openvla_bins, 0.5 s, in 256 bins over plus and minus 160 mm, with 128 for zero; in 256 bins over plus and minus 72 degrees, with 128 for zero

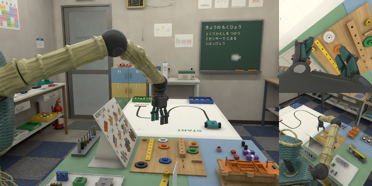R 120 164 1455, 0 98 18, 54 15 -83, 78. Base. Camera 1309, -1 -98 -18

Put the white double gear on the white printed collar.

143 183 137 128 128 129 177 128 128 128
